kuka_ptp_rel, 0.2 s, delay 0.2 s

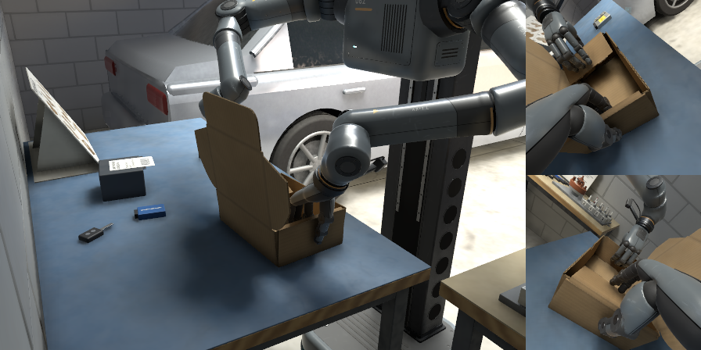R joints 63 57 -88 107 116 -26 -55, 472 -26 871, 0 21 -98, 2 98 21, 59, tips 17 17 124, 28 95 127, 6 90 124, -16 89 121. L joints 24 64 -48 112 82 -55 -46, 461 200 842, 0 10 -99, -11 99 10, 6, tips 16 -41 123, 25 -61 124, 6 -65 123, -14 -66 120. Torso joints 726. Base. Camera 975 833 1306, -49 -79 -38, -85 53 -1

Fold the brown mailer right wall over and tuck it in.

R: PTP_REL {A1 0.11, A2 -0.64, A3 -0.22, A4 -0.37, A5 -0.38, A6 0.26, A7 0.44}
R: GRIP(54.5)
R: SET_thumb({thumb_x -0.5, thumb_y 1.4, thumb_z 0.1})
R: SET_index({index_x -0.5, index_y -1.2, index_z 0.2})
R: SET_middle({middle_x 0.0, middle_y -2.0, middle_z -0.1})
L: GRIP(0.0)
